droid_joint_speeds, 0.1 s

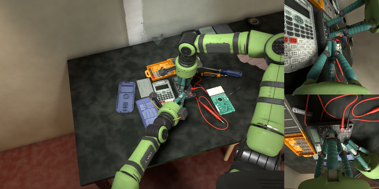R joints -8 118 -7 101 116 -71 112, 385 -475 41, 0 0 -100, -97 26 0, 30. L joints 78 -23 -103 64 -67 3 61, 365 -422 36, 0 -97 -25, 0 -25 97, 2. Torso joints 509. Camera 193 101 844, 33 -46 -82, -86 -50 -6

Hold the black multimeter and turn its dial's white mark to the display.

[0.00, 0.00, 0.00, 0.00, 0.00, 0.00, 0.00, 0.71, 0.00, 0.00, 0.00, 0.00, 0.00, 0.00, 0.00, 1.00, 0.000]
